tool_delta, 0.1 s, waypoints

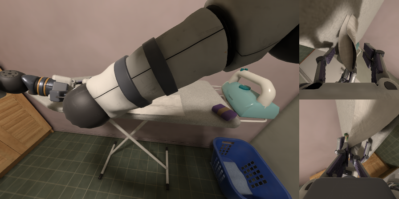R -187 185 312, -42 38 82, -8 89 -45, 2. L -203 220 347, 86 40 33, 9 -74 67, 80. Camera 1152, 0 58 82, 100 0 0

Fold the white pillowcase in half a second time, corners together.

R499501499500500500498 L501507511500502507500
